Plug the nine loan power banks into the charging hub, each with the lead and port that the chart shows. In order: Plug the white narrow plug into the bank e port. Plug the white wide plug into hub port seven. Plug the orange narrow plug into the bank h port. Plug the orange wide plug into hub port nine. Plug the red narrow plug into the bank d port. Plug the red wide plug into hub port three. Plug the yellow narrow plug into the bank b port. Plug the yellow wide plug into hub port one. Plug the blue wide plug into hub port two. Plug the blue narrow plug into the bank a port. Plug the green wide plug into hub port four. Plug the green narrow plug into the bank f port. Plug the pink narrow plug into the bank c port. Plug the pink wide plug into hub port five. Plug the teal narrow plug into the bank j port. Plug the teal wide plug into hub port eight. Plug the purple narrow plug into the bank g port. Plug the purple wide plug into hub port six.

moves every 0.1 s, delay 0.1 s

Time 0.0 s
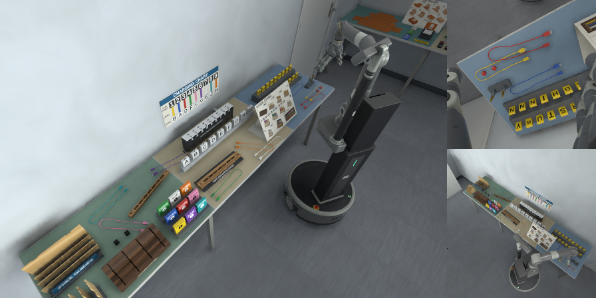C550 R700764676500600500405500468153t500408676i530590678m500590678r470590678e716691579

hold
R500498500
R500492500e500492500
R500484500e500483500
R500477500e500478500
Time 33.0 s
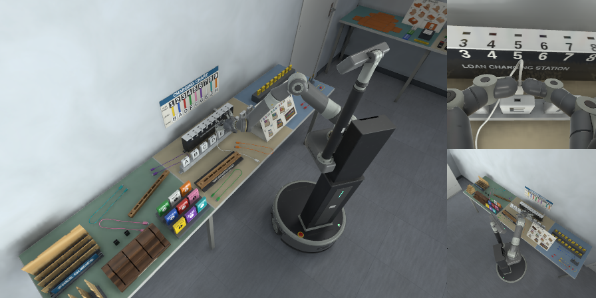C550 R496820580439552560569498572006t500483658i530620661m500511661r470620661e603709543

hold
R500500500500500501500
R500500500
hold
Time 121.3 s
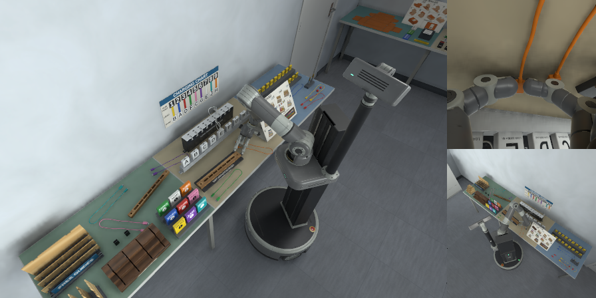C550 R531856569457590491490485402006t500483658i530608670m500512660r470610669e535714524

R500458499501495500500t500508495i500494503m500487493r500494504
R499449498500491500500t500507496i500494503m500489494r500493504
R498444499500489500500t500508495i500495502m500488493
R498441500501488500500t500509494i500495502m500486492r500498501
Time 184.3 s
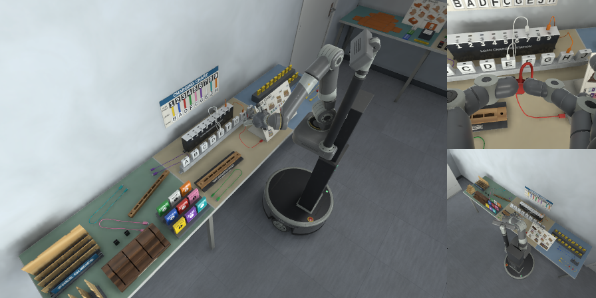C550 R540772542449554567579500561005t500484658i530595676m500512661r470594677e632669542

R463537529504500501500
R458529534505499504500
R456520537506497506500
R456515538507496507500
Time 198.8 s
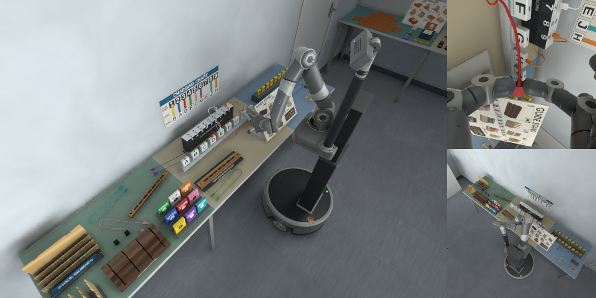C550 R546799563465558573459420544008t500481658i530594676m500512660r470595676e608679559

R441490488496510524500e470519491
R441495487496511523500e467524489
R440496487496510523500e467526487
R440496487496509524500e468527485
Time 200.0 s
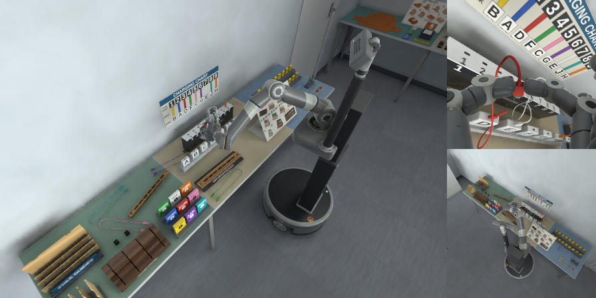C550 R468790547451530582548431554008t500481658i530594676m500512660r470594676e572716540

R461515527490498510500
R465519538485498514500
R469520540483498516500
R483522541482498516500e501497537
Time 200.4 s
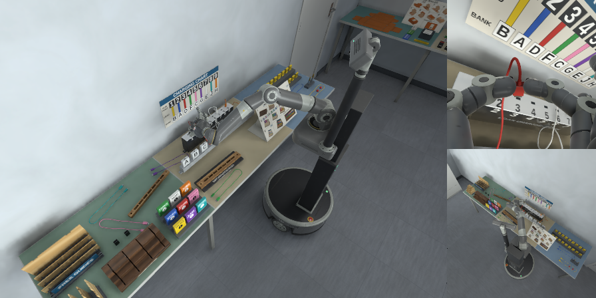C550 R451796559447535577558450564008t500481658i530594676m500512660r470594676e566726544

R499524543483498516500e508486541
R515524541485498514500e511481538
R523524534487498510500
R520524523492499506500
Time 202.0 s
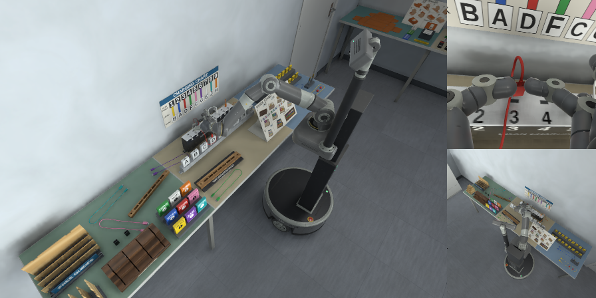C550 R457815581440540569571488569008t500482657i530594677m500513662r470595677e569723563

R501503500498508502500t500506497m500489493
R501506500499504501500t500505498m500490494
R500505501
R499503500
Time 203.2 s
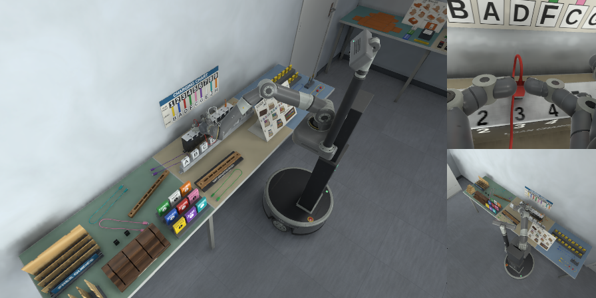C550 R457818580446540574578491562008t500482658i530594677m500513662r470594677e566729559

R501504500t500509495m500485490r500501499
R500505501t500510495m500483489
Rt500511494m500480488
R501504500t500512493m500479486
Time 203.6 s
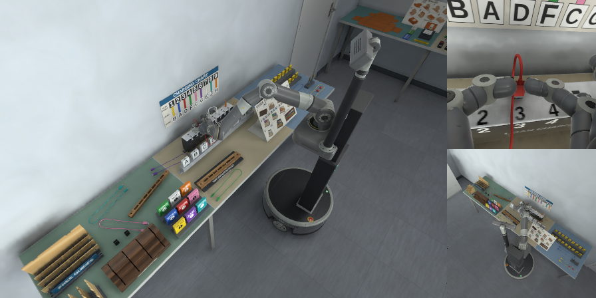C550 R457818580446540574578491562008t500482658i530594677m500513662r470594676e566729559

Rt500514492m500477485
hold
hold
R500502501500498499500
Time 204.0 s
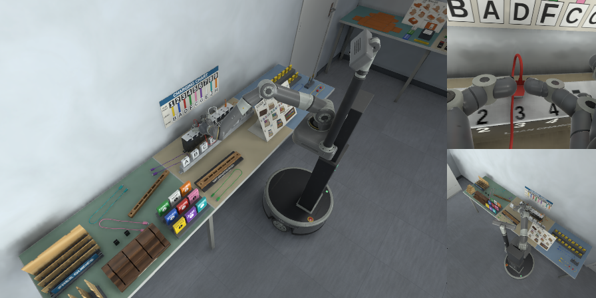C550 R457818580446540574578491562008t500482658i530594677m500513662r470594676e566729559

R501501501500495499500
R501501500500494500500
R501503500
hold
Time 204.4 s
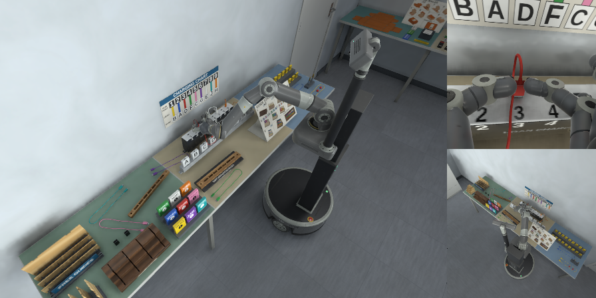C550 R457818580441540570574491567008t500482658i530594677m500513661r470594676e567727561

R501503501500499499500
R501503501
hold
hold
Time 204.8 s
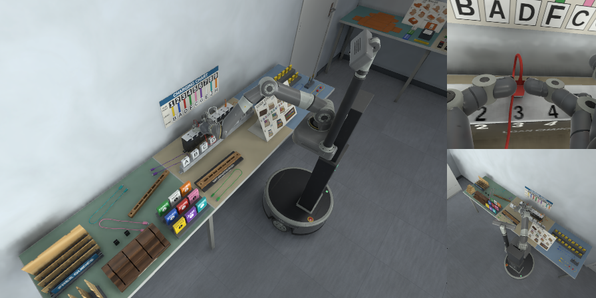C550 R457818580441540570573491568008t500482658i530594677m500513661r470594676e567726561

R500502501497501496500
R500501501492501490500
R500500502489500487500
R501500502488500486500
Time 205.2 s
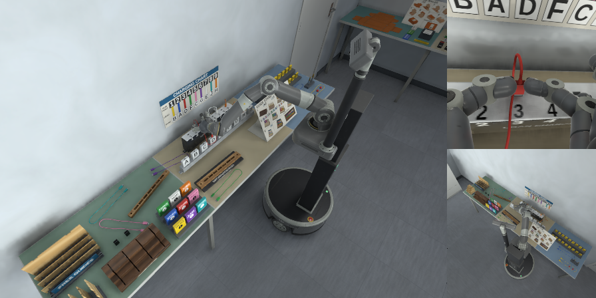C550 R457818580446551567573489568008t500482658i530594677m500513661r470594676e568725563

R500500502488500486500
R499501502488500486500e502506520
R499501502487500486500
R500501502487500486500
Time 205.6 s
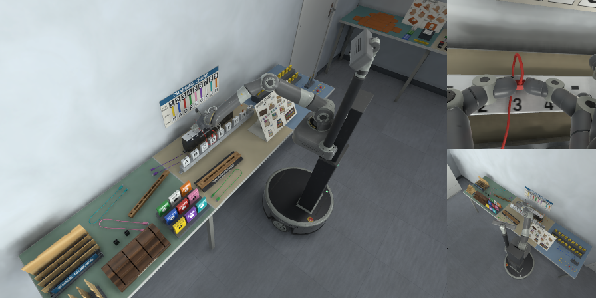C550 R457818580459572556571487570008t500482658i530594677m500513661r470594676e570725571

R500503502491500489500
R500506501
R500508500
R500509501
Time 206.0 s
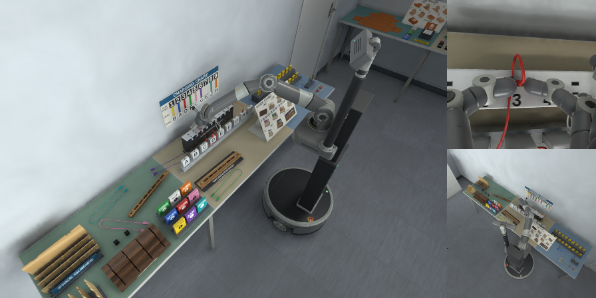C550 R457819580468582547569486571008t500482658i530594677m500513661r470594676e569730574

R500510501501500499500
R500511501
R500513501
R500514501
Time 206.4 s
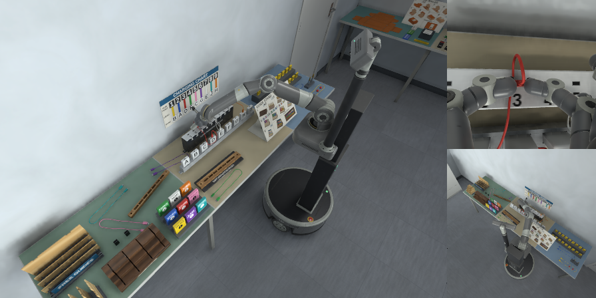C550 R457820580468582548569486571008t500482658i530594677m500513661r470594676e568730574

R500512501
R500511501
hold
hold
R500505501
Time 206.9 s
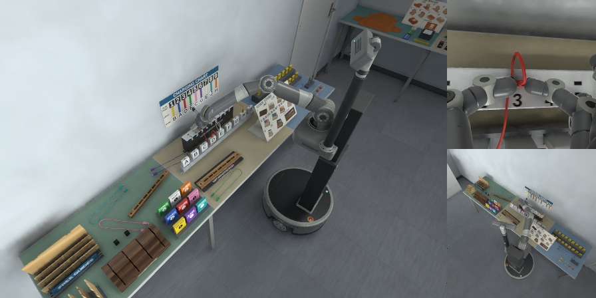C550 R457821580468582548569486571009t500482658i530594677m500514661r470594676e568731574

R500501501
R500499501
R500498501
hold
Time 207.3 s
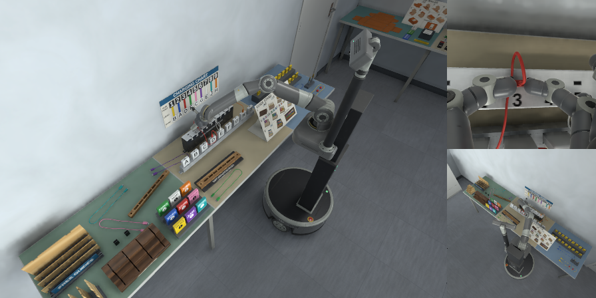C550 R457821580469582547569485571008t500482658i530594677m500513661r470594676e568731574

R500498501t500511494i500499500m500481488r500499501
Rt500507496i500498501m500487492r500497501
Rt500508495i500499500m500486491r500498501
Rt500510494i500501500m500484490r500500501
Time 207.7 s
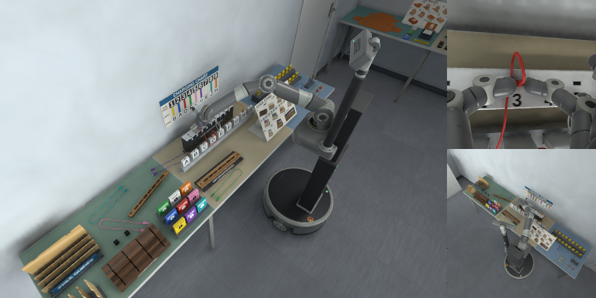C550 R457820580469582548569485571008t500482658i530593677m500513662r470593677e568730574

Rm500483489r500502500
Rt500505497i500501500m500491495r500500499
R500500501t500499500i500499500m500501500r500498500
Rt500498500m500502500
Rt500497500m500503500
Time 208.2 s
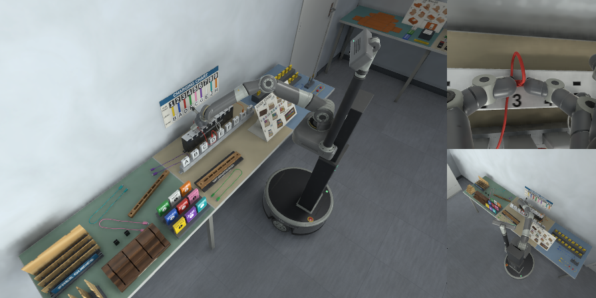C550 R457820581468582548569485571008t500481658i530594677m500513662r470592677e568731574

R501500500t500495500m500505500
R501498499t500498500i500512494m500505499r500512494
R500497499i500517491r500521489
R500498500t500501500i500524486r500518490
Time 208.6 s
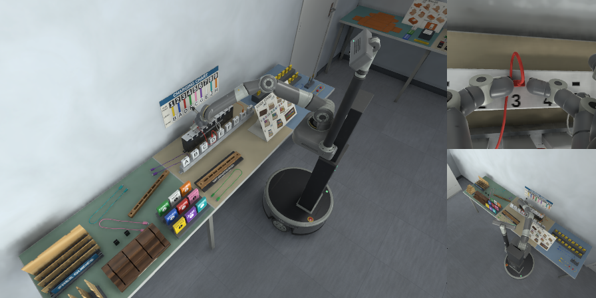C550 R457820581468582548569485571016t500478658i530595676m500517661r470594676e568730574

Ri500519487r500520487
Rt500501500i500515489m500500499r500514490
hold
Ri500505496r500505495
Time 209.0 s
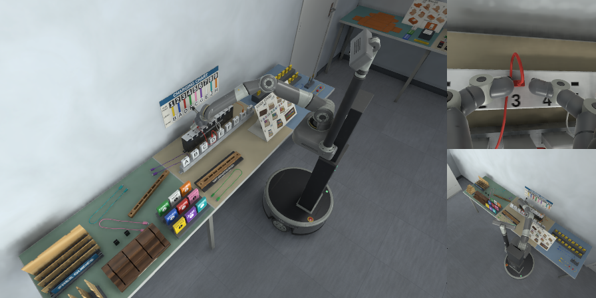C550 R457819581468582548569485571017t500479658i530619661m500519660r470619662e568730574

Re500506507
Rr500502498e500510511
Rt500498500i500501499m500502501
R505493493500497499500t500494500m500507501
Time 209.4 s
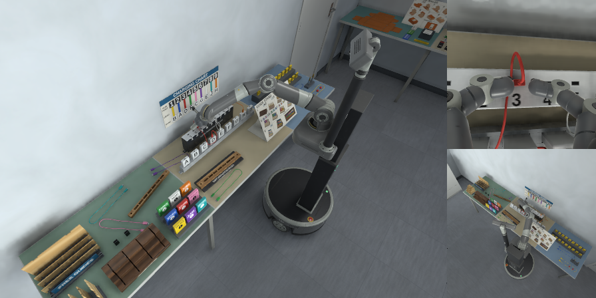C550 R457819581469582548569485571017t500479658i530624658m500519660r470623657e568732576

R512482482501494499500m500506500
R523470477502492500500
R531461477503491500500
R538455485501493503500m500501500
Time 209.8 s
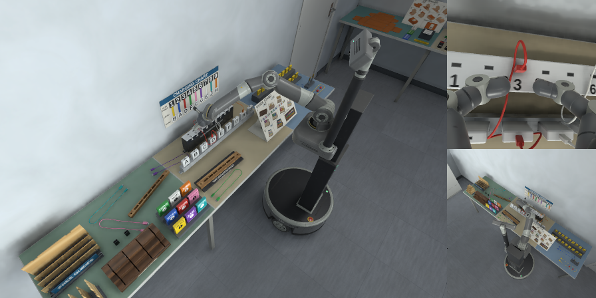C550 R462812574465581547563483576027t500474658i530624657m500524660r470625657e572723578

R542452495497496508500t500499500e546444519
R544454506493500512500e556446522
R544457514490503515500e563448518
R542463518490504515500e565453511
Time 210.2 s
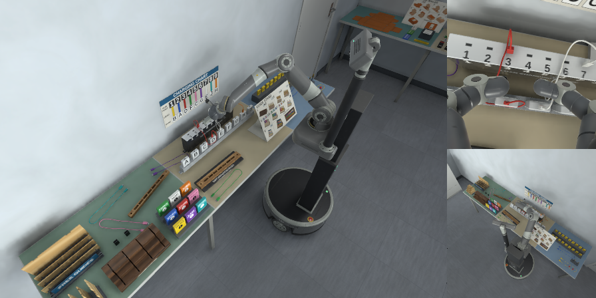C550 R479792571452577542559493580029t500473658i530624657m500525660r470624657e592699585

R540469520491503513500
R538474523492503511500
R536479524494503509500
R534482524497501507500e548476483
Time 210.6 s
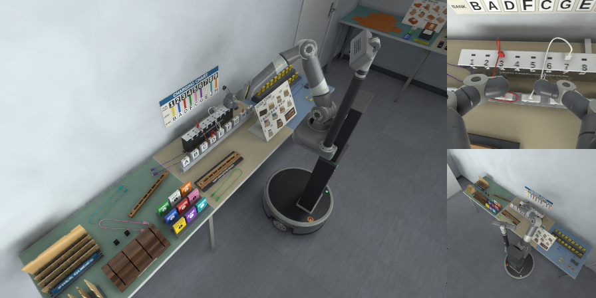C550 R497778579438570535562517577029t500473658i530624657m500525660r470625657e620680586

R531484525499500505500e544480477
R529487525499500504500e538483471
R527490523499500503500
R525492522
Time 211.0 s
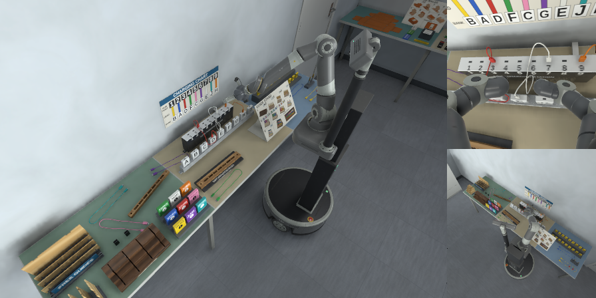C550 R511771590432565533560525576029t500473658i530624657m500525660r470625657e640671575

R524492522499500501500
R524493522498500501500
R524494522498500500500
R524496522497500499500
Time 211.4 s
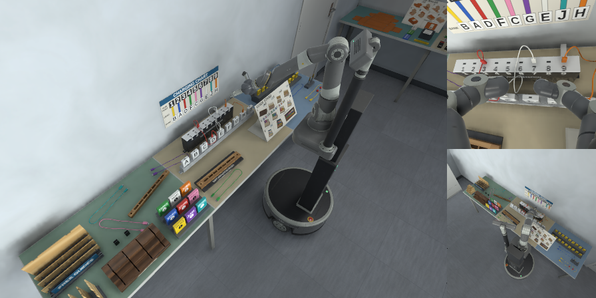C550 R522767599430564532560528575029t500473658i530624657m500525660r470624657e647666552

R526496524496500498500
R535495533493501497500
R544492540491501496500e501500494
R550493543489502495500
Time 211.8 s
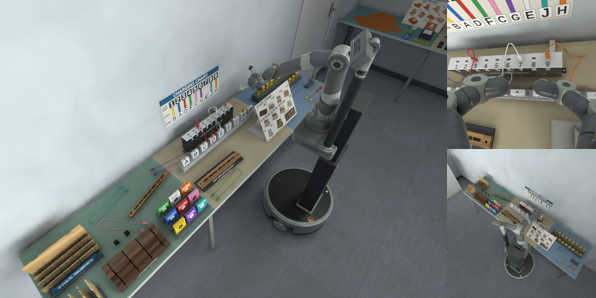C550 R534765610432568528561531573029t500473658i530624657m500525660r470624657e645667536

R552495543488504494500
R553497541490506493500
R554498539492507493500
R555499538493508493500
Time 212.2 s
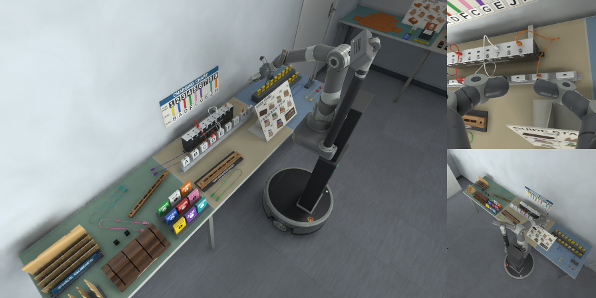C550 R557762628439576520567537564029t500473658i530624657m500525660r470624657e646667539

R556501536493509493500
R557503534493509494500
R558505532493509494500
R559506531493510495500
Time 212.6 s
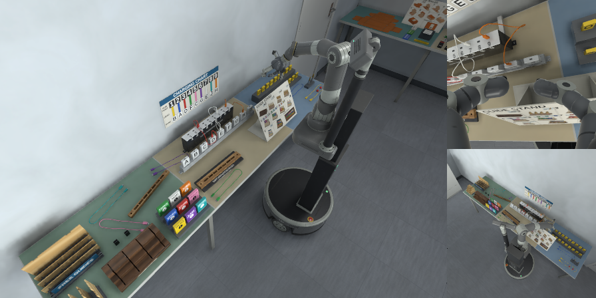C550 R582763643448583518578537550029t500473658i530624657m500525660r470624657e648666545

R559507531493510496500
R559508531493510496500
R559509531492510496500
R558512530491510497500
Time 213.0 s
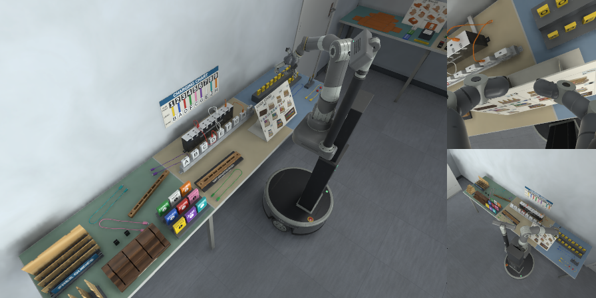C550 R608765656456588516586537534029t500473658i530624657m500525660r470624657e653666556

R557516531490510498500e531508541
R555521531490510499500
R555524531489510500500
R551529530488509499500
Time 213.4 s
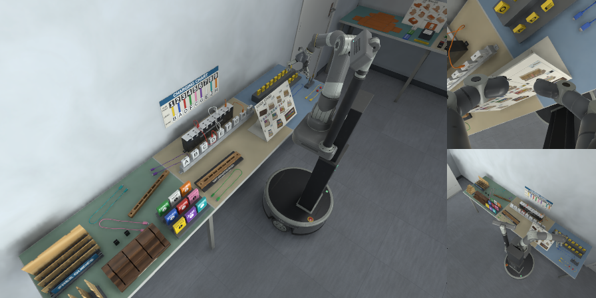C550 R634772669460591509591539514029t500473658i530624657m500525660r470624657e666669573

R549533530487510498500
R546538530487511497500
R543541529486512496500e524535550
R540545527486513494500e519539549
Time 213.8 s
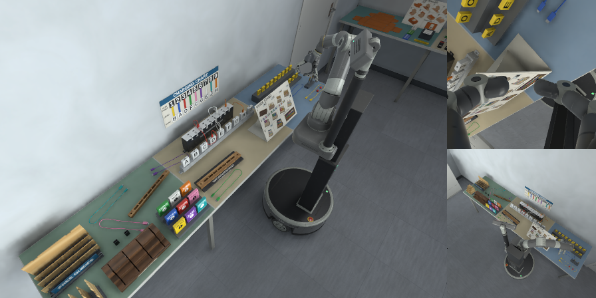C550 R656786682462592496592538492029t500473658i530624657m500525660r470624657e679680595

R537548527486513493500
R534550526487513492500
R531552524487514491500
R527555521487513491500
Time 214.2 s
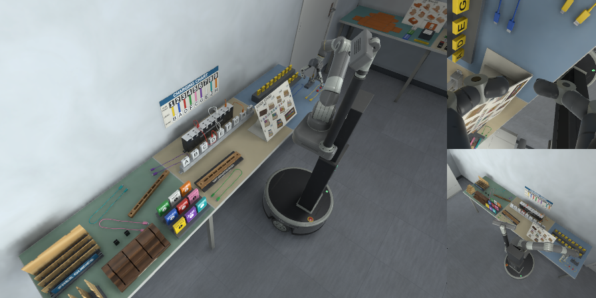C550 R673807693468593482591525467029t500473658i530625657m500525660r470624657e686700617

R523556519488513491500
R518555515489512491500
R513553512490511492500
R508549509491510493500
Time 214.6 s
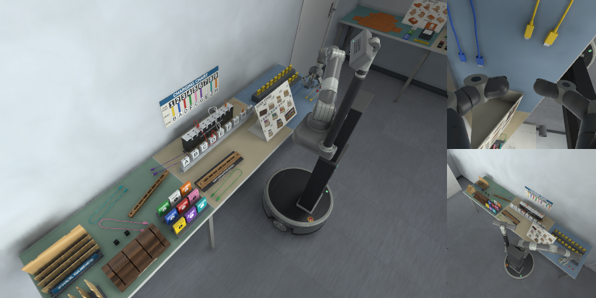C550 R685831701475592469584505446029t500473658i530625657m500525660r470624657e684725634

R504542507493509494500
R502528504496506496500
R500511501499502498500
hold
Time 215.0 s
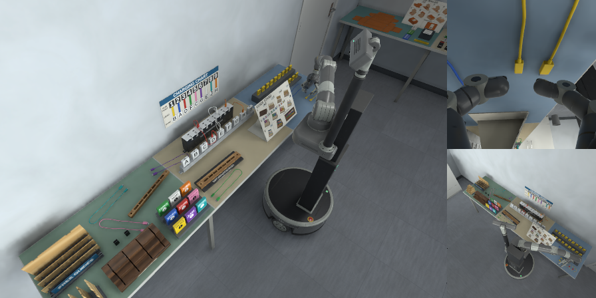C550 R687849703478589461576491436029t500473658i530624657m500525660r470624657e682748642

hold
R500501501t500501500m500499500
R500506501t500502499m500498499
R500510500501500499500t500505498i500496504m500492497r500496504
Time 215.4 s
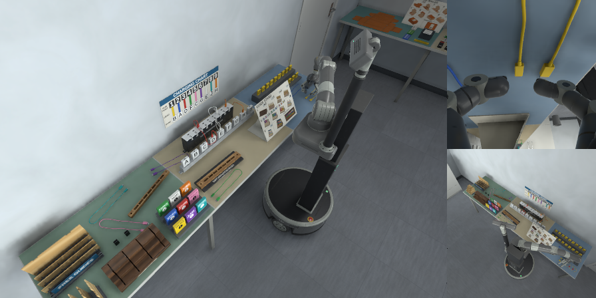C550 R687849703478590461576491436029t500473658i530624657m500525660r470624657e682748642

R499512500501499499500t500501500i500500501m500498500r500500501
R499512500501499499500t500505498i500496504m500493497r500496504
R500511499t500501501i500501499m500501502r500501499
R500509499t500501500i500500499m500497500r500500499
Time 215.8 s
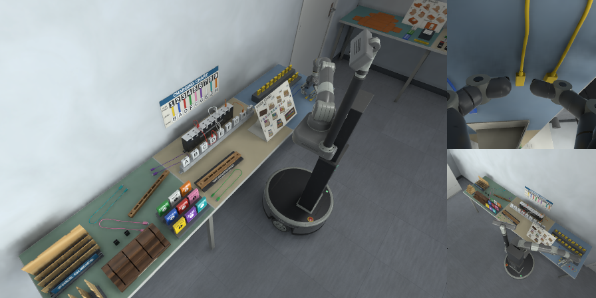C550 R687854704480590462576490436022t500476657i530623659m500520659r470623658e681751642

R500506500t500499501i500503497m500503502r500503497
R500504501i500504496r500504496
R500502500i500505496r500503497
Rr500503497
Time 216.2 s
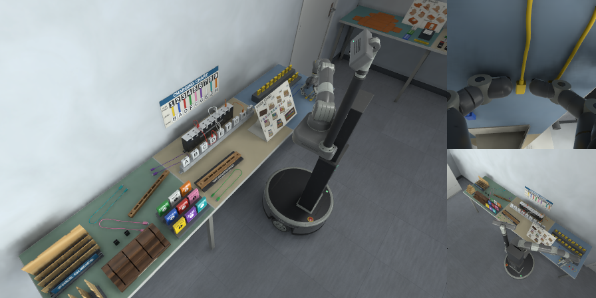C550 R687857704480590462576490436020t500477657i530621661m500520659r470621661e681752643

Rt500499502r500503497
Rr500503497
Rt500503502m500496501r500505495
R500501499t500504501
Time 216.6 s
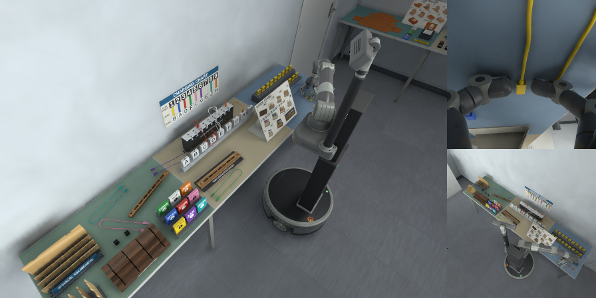C550 R687857704480591463576491436021t500477657i530625657m500521660r470619662e681752642

R499501498m500495500
Rt500504500m500494499
R500502499m500494500
Rt500503501m500495500
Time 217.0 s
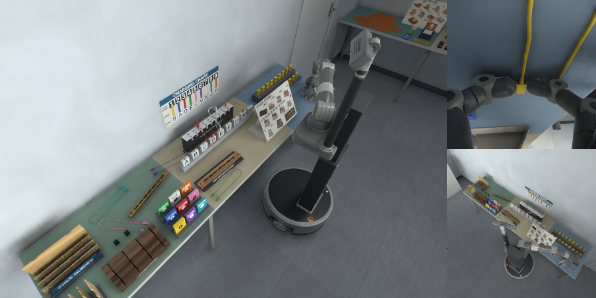C550 R687857703480591463576491436011t500482657i530625657m500515660r470619662e681752642

Rm500499500
Rt500503501m500501500
Rt500500499i500499501m500496498
R501500499t500503497i500496504m500490495r500502498
